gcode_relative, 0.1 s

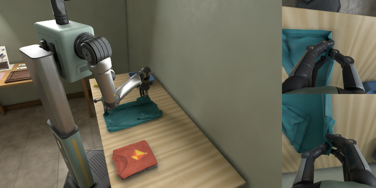R 505 -171 115, 4 8 -100, 46 89 9, 0, tips 0 -6 142, 23 4 144, 0 12 147, -23 4 145. L 228 -26 62, 4 8 -100, 47 88 9, 1, tips 0 4 145, 23 5 144, 0 -14 148, -23 4 144. Base. Camera -340 -878 897, 62 54 -57, 66 -75 0

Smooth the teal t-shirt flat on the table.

T1 G91 G1 X-5.1 Y-8.9 Z-4.3 A0.8 B-0.7 C-1.2 S0.0
T2 G91 G1 X-2.0 Y-4.2 Z-2.2 A1.6 B-0.8 C-0.1 S0.0
